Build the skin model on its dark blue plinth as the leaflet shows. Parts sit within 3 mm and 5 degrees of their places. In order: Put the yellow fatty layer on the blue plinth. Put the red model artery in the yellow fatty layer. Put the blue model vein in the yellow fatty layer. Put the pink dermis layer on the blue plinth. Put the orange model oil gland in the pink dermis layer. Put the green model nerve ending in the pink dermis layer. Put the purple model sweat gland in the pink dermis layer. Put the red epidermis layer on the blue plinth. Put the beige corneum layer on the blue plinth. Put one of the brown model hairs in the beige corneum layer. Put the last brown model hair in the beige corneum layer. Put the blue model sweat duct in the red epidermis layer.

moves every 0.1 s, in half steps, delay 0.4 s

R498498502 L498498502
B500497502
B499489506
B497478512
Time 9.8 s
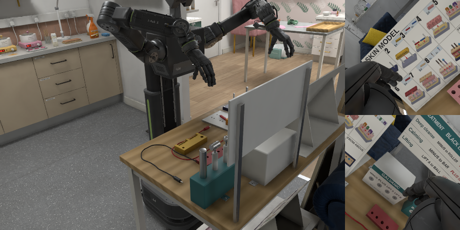C525 R526589516500600500565500424081t513490603i518589604m503590605r489590602l476588586e438532554 L620588589500600500434500575081t513510603i518411604m503410605r489410602l476412586e613547682

B495467519
B495456525
B494448530
B493441533
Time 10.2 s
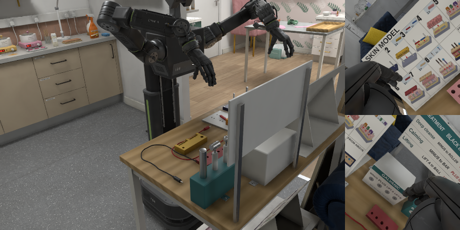C525 R526589515499600500566500425081t513490603i518589604m503590605r489590602l476588586e437532551 L618588589499600500433500574081t513510603i518411604m503410605r489410602l476412586e609547682

B493436536
B493433538
B493433538
B493435537
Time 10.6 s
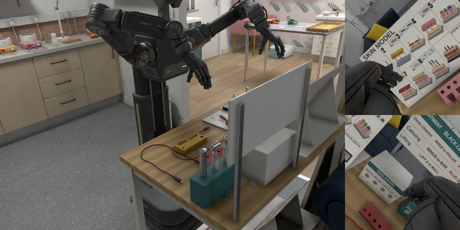C525 R518589504500600500573500432081t513490603i518589604m503590605r489590602l476588586e428532535 L603588587500600500427500568081t513510603i518411604m503410605r489410602l476412586e589547680

B494438535
B494443532
B494450528
B495460523
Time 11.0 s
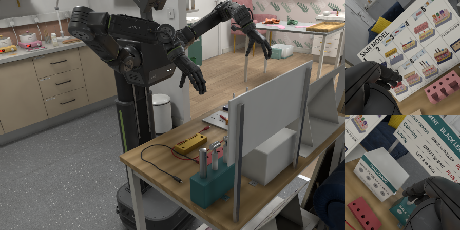C525 R512589493500600500579500439081t513490603i518589604m503590605r489590602l476588586e419532513 L589588584500600500420500561081t513510603i518411604m503410605r489410602l476412586e564547674

B496470517
B498481511
hold
hold
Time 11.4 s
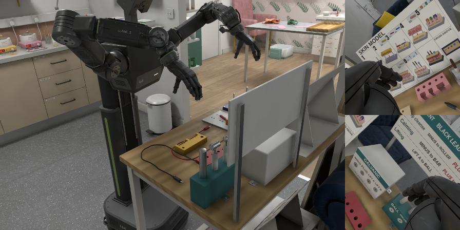C525 R508589482500600500584500446081t513490603i518589604m503590605r489590602l476588586e414532495 L576588579500600501415500553081t513510603i518411604m503410605r489410602l476412586e545547667

hold
hold
hold
hold
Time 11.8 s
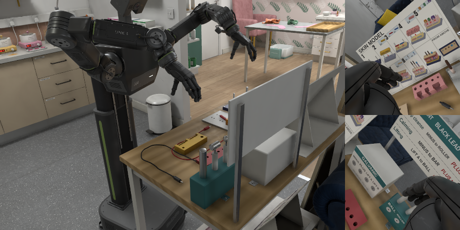C525 R508589480500600500585500447081t513490603i518589604m503590605r489590602l476588586e413532491 L575588578500600500415500552081t513510603i518411604m503410605r489410602l476412586e541547666

hold
hold
hold
hold
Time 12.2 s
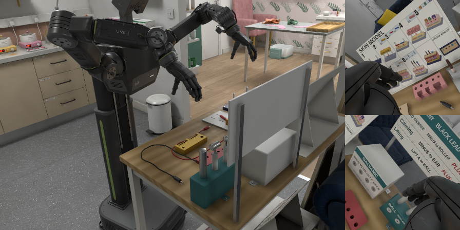C525 R508589481500600500585500447081t513490603i518589604m503590605r489590602l476588586e413532491 L575588579500600500415500552081t513510603i518411604m503410605r489410602l476412586e541547666

Li501500500r500509501l500502501
Lm501500500r500536496l502520506
Li502500500m502500500r502554473l505545497
Lr502546457l506552474
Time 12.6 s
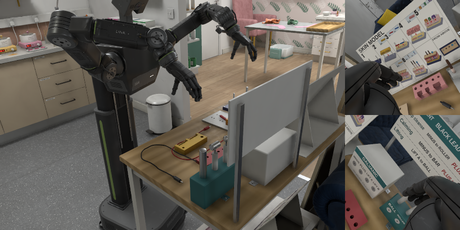C525 R508589481500600500585500447081t513490603i518589604m503590605r489590602l476588586e413532491 L575588579500600500415500552081t513510603i518411604m503410605r489410602l476412586e541547666

Lr502522461l504535460
Lr501504479
Ll500501486
Li500502501r500500495l500499495
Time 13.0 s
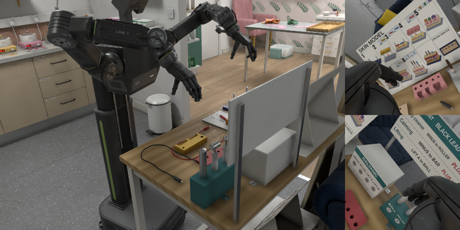C525 R508589481500600500585500447081t513490603i518589604m503590605r489590602l476588586e413532491 L575588579500600500415500552081t513510603i520411604m505410605r491466571l481463575e541547666

L484510486500502500500t500497501i500503501m500501500
L464526465500504500500t500489503i500507502m500506501l501500498
L444544440500506500500t500497501i500502501m500502500
L429556422500508500500t500501500i500499500
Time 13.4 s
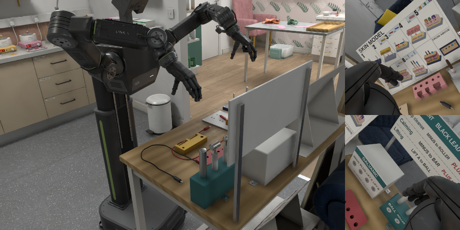C525 R508589481500600500585500447081t513490603i518589604m503590605r489590602l476588586e413532491 L575588579500600500415500552081t513511603i520412605m505410605r492467557l482467551e541547666

L419562414500508500500i500497499e515484419
L415564411498510500500e513486409
L415566411498510500500e512488401
L415566411498510500500
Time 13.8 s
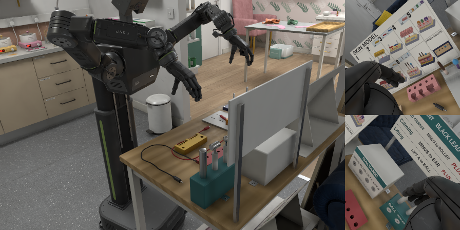C525 R508589481500600500585500447081t513490603i518589604m503590605r489590602l476588586e413532491 L567595570500600501416500555081t513507604i520414605m505413605r492467555l483468550e543546660

L415566411498510500500
L415568411498510500500
L415568411498510500500e499514381
L415566411498510500500e492518378
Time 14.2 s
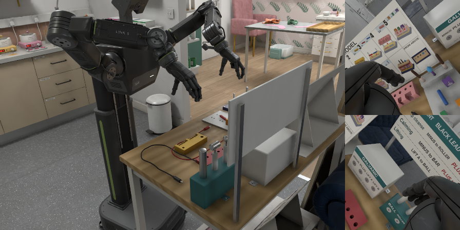C525 R508589481500600500585500447081t513490603i518589604m503590605r489590602l476588586e413532491 L556604557500600501419500558081t513508604i520416606m505413605r492467555l483468550e544544645

L415566411498510500500e486522379
L415566413500510500500e482532379
L417566412498508500500e476538380
L417566412498508500500e469542383
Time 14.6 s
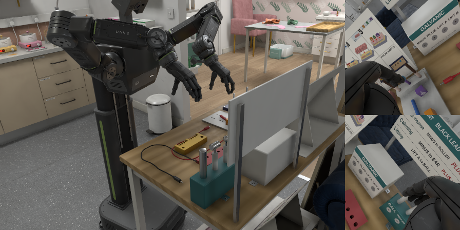C525 R508589481500600500585500447081t513490603i518589604m503590605r489590602l476588586e413532491 L543614543500600500422500562081t513509604i520416606m505413605r492467555l483468550e545546627

L416566410498510500500e463546386
L417566412498510500500e460558391
L419564414498510500500e468584402
L422564419498508500500e476610417
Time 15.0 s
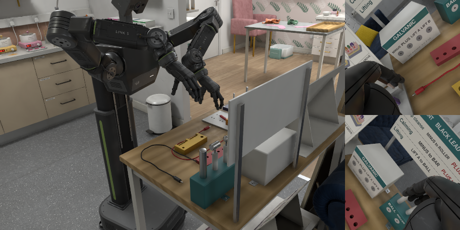C525 R508589480500600500585500447081t513490603i518589604m503590605r489590602l476588586e413532491 L530625529500600501425500566081t513509604i520416606m505413605r492467555l483468550e541550608

L434562432498508500500e483618436
L451562447e484614450
L468550467e489590469
L483532484e493554485
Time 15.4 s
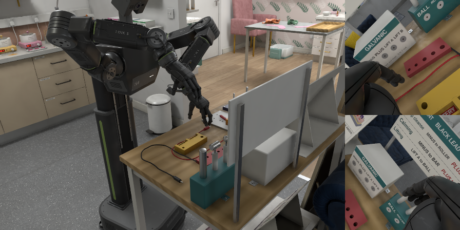C525 R508589480500600500585500447081t513490603i518589604m503590605r489590602l476588586e413532491 L516636513500600501429499570081t513509604i520416606m505413605r492467555l483468550e536561592

hold
hold
hold
hold
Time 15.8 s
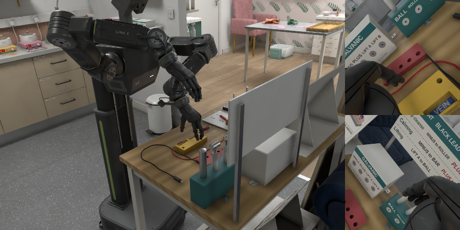C525 R508589480500600500585500447081t513490603i518589604m503590605r489590602l476588586e413532491 L511644507500600500430500572081t513509604i520416606m505413605r492467555l483468550e534576586

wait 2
L501498504
L501498506
hold
L501498504
hold
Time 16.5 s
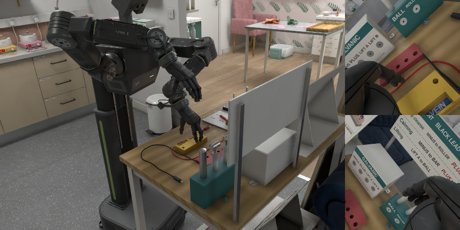C525 R508589480500600500585500447081t513490603i518589604m503590605r489590602l476588586e413532491 L511644507500600500430500572081t513509604i520416606m505413605r492467555l483468550e534577585

hold
L500516500t500495501i500500499m500503500e502528500
L500532500t500489501i500505499m500509500e502546502
L500544500t500487500i500508499m500512500e502568502
L500544502t500489500m500512500e500566502
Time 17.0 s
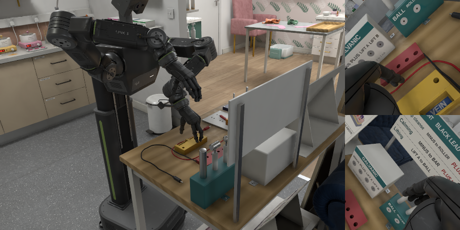C525 R508589480500600500585500447081t513490603i518589604m503590605r489590602l476588586e413532491 L511644507500600500430500572081t513509604i520416606m505413605r492467555l483468550e534577586

L500530502t500491499i501508499m500512500e501552504
Lt500489500i501511500m500512500
Lt500499500i500512500
Lt500494500i500502500m500502499
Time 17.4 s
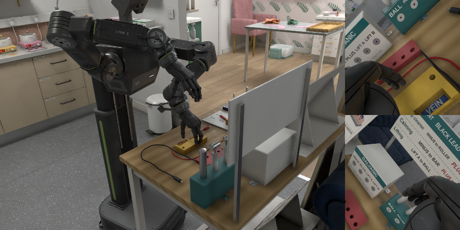C525 R508590480500600500585500447081t513490603i518589604m503590605r489590602l476588586e413532491 L511650507500600500430500572059t513496605i519424605m505424605r492467555l483468550e534585586

Lt501480498i499505499m500506498r500499498l500499499
Lt502467494i499509499m500509497r500500497l500500498
Lt503465493i499513499m500513498
Li499515499m499516497r500500498l501500498
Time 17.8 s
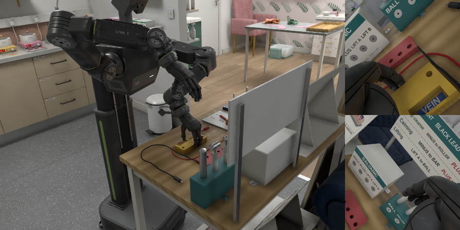C525 R508589481500600500585500447081t513490603i518589604m503590605r489590602l476588586e413532491 L511652507500600500430500571053t513496604i520430605m505430605r492467555l483468550e534588586

L498496502i499516498r500500498l501500498
L501470506r500500498e508498509
L507438515r500500498l500500498e517478517
L524410535e532444533
L540398556500502498500r500500498l500500498e541402552
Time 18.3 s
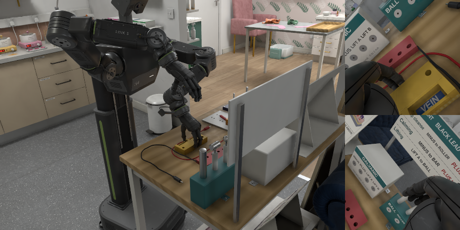C525 R508589481500600500585500447081t513490603i518589604m503590605r489590602l476588586e413532491 L511652507500600500430500571050t513492604i520429605m505429605r492466552l483467547e534588586

L556406580e544372572
L566420597e541366589
L576438607e542390607
L581452614r500499499l500499499e544424622
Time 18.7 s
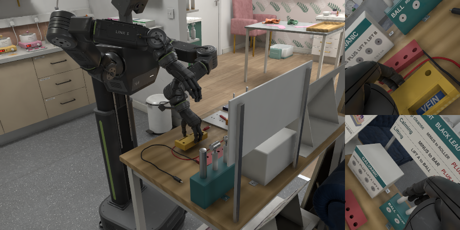C525 R508589480500600500585500447081t513490603i518589604m503590605r489590602l476588586e413531491 L513643509500600500430500572050t513492605i520429605m505429605r492467550l482467545e538582591

L584464618e544454633
L584470620e539474638
L584478620502500502500e531486643
L584482620r500499499l500499499e524494646
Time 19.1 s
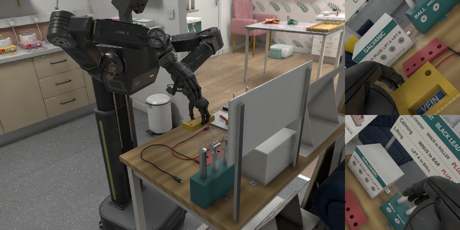C525 R508589480500600500585500447081t513490603i518589604m503590605r489590602l476588586e413532491 L525630526501600499431501572050t513492605i520429605m505429605r492467549l482467544e545564606

L584486620e517510651
L587488622
L587488622
L587490622t502467492r499499499
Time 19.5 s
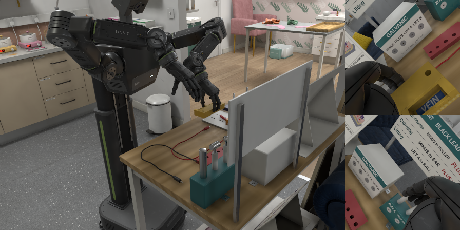C525 R508589481500600500585500447081t513490603i518589604m503590605r489590602l476588586e413532491 L537627541501600499431501572050t513492605i520429605m505429605r492466548l482466544e551561628

L584490620e473518642
L584488620e463518636
L584488618500500500500
L582488616
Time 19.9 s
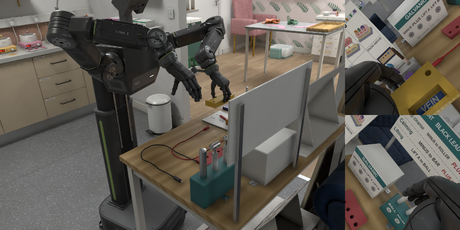C525 R508589481500600500585500447081t513490603i518589604m503590605r489590602l476588586e413532491 L552625562500600500431500572050t513492605i520429605m505429605r492465547l482465543e551564652

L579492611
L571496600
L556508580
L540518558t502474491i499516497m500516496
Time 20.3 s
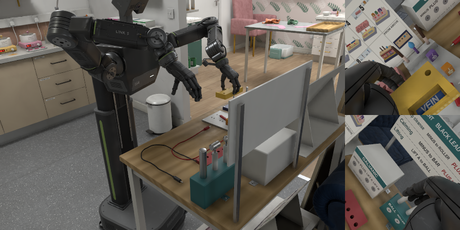C525 R508589481500600500585500447081t513490603i518589604m503590605r489590602l476588586e413532491 L565623580500600500431500572050t513492605i520429605m505429605r491464547l482465543e545568672

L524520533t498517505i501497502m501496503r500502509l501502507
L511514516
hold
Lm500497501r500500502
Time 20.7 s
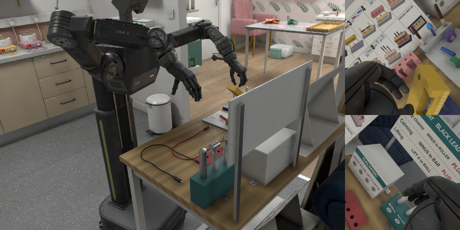C525 R508589481500600500585500447081t513490603i518589604m503590605r489590602l476588586e413532491 L574623593499600499431500573006t515462598i519444603m504444602r491464547l482465543e539573684

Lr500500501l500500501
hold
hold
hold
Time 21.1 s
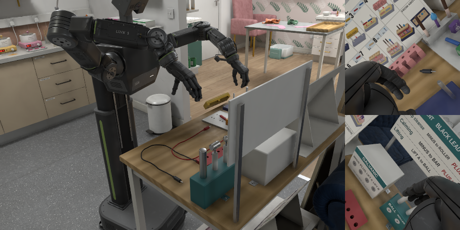C525 R508589481500600500585500447081t513490603i518589604m503590605r489590602l476588586e413532491 L577626596500600500431500572029t512481604i520440606m505439605r491466555l482467549e539574685

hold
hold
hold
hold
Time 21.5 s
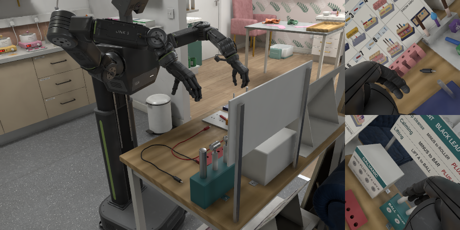C525 R508589481500600500585500447081t513490603i518589604m503590605r489590602l476588586e413532491 L577626596500600500431500572030t512482604i520440606m505439605r491466556l482467550e539574685

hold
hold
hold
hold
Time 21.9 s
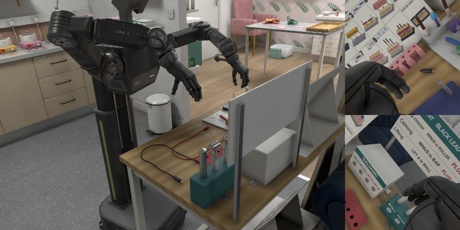C525 R508589481500600500585500447081t513490603i518589604m503590605r489590602l476588586e413532491 L577626596500600500431500572030t512482604i520440606m505439605r491466556l482467550e539574685

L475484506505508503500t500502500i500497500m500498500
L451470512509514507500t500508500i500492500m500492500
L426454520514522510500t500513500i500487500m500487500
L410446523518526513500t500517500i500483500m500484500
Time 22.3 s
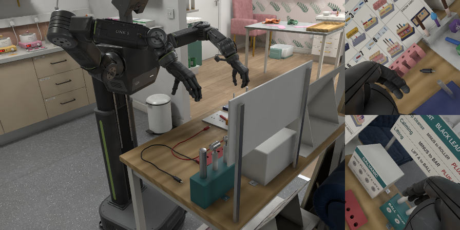C525 R508589481500600500585500447081t513490603i518589604m503590605r489590602l476588586e413532491 L577626596500600500431500572030t512482604i520440606m505439605r491466556l482467550e539574685

L407444523518528513500t500518500i500482500m500482500
L410446523518528513500t500515500i499488500m500485500
L420452521516526514500i500492499
L434460517514522512500
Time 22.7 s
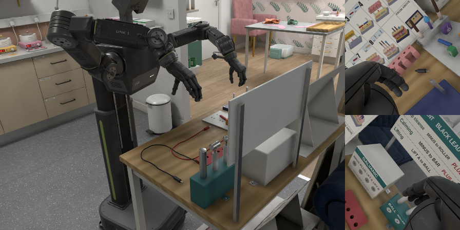C525 R508589481500600500585500447081t513490603i518589604m503590605r489590602l476588586e413532491 L568620598496600506438493578053t512493604i520427606m505427606r491466556l482467550e537573687

L455472511
L473486506507508505500i500499500
L488494504
hold
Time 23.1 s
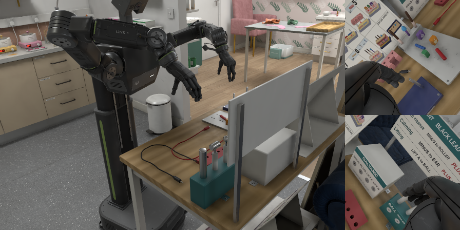C525 R508589481500600500585500447081t513490603i518589604m503590605r489590602l476588586e413532491 L555613602491598515450482585081t512508604i520414605m505413606r491466556l482467550e535572689

hold
hold
hold
L496498499
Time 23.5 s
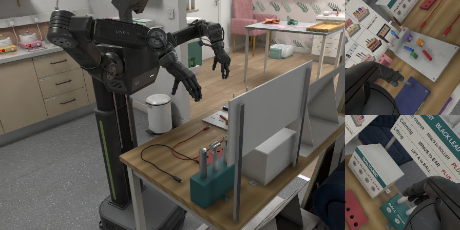C525 R508589481500600500585500447081t513490603i518589604m503590605r489590602l476588586e413532491 L552611603490598518453479586081t512508604i520413605m505413606r491466556l482467550e535571689

hold
L496498499
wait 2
L483500507511504506500
L470500515524508510500e511476482
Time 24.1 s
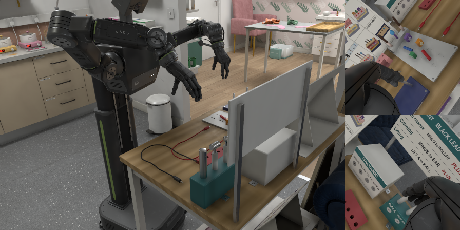C525 R508589481500600500585500447081t513490603i518589604m503590605r489590602l476588586e413532491 L552611603490598519453479586081t512508604i520414605m505413606r491466556l482467550e535571689

L459500519535510517500e517462469
L455500522539512518500e516450463
L453500520542512520500e513434457
L453502522542512520500e507418454
L453502524541512518500e500410449
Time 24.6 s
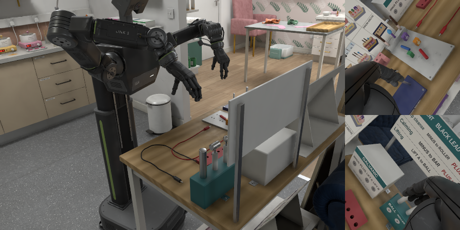C525 R508589481500600500585500447081t513490603i518589604m503590605r489590602l476588586e413532491 L550611604487596525456472585081t512508604i520414605m505413606r491466556l482467550e536568687

L455502524539510518500e496412450
L466500518528506512500e496436460
L480498511517504507500
hold
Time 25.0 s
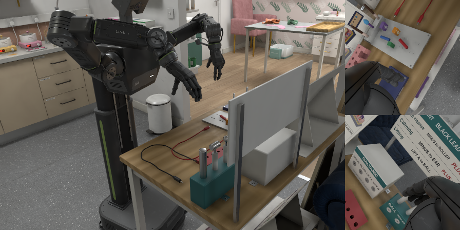C525 R508589481500600500585500447081t513490603i518589604m503590605r489590602l476588586e413532491 L541611608480585549467447578081t512508604i520414605m505413606r491466556l482467550e538557680

hold
hold
hold
hold
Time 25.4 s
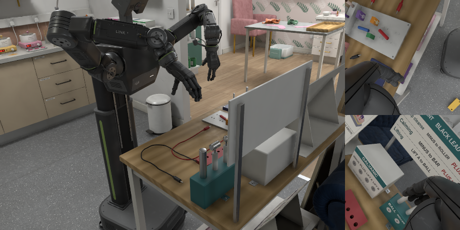C525 R508589481500600500585500447081t513490603i518589604m503590605r489590602l476588586e413532491 L537611611477577559472436572081t512508604i520414605m505413606r491466556l482467550e537549675

B495503503
B485507507
B473512512
L494498511 B463517517
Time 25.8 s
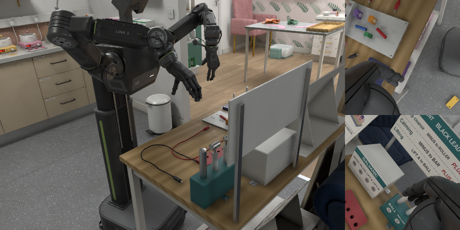C525 R508589481500600500585500447081t513490603i518589604m503590605r489590602l476588586e413532491 L537611611477577560472436571081t512508604i520414605m505413606r491466556l482467550e537549675

B454522522
B447525526
B442527528
B439528530
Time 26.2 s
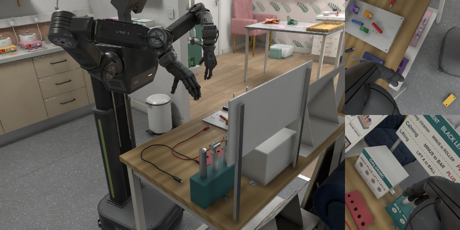C525 R505589494500600500587500451081t513490603i518589604m503590605r489590602l476588586e410532499 L529611625475577559470436570081t512508604i520414605m505413606r491466556l482467550e529549687

B437529530
B438528530
B441527528
B446524526
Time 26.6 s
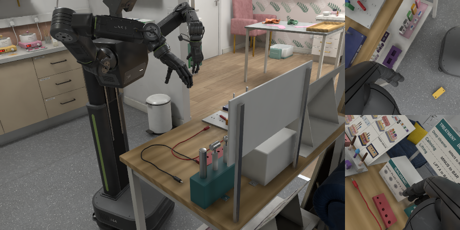C525 R499589523500600500591500458081t513490603i518589604m503590605r489590602l476588586e405532519 L513611655470577557464436568081t512508604i520414605m505413606r491466556l482467550e508549715

B454521522
B463517518
B473513513
B484508508
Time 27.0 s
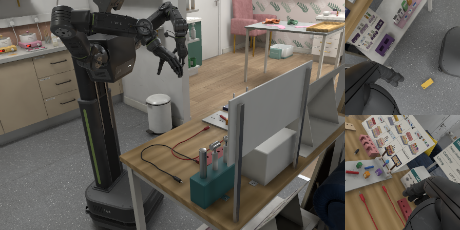C525 R490589550500600500594500465081t513490603i518589604m503590605r489590602l476588586e397532538 L493611683466577554459436565081t512508604i520414605m505413606r491466556l482467550e483549743

hold
hold
hold
hold
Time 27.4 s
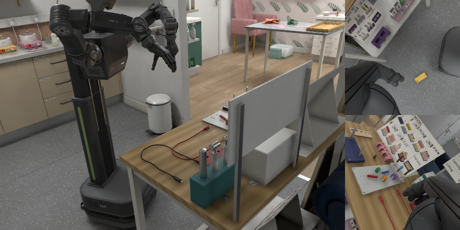C525 R486589561500600500595500468081t513490603i518589604m503590605r489590602l476588586e392532548 L484611694464577553457436563081t512508604i520414605m505413606r491466556l482467550e470549755

hold
hold
hold
hold
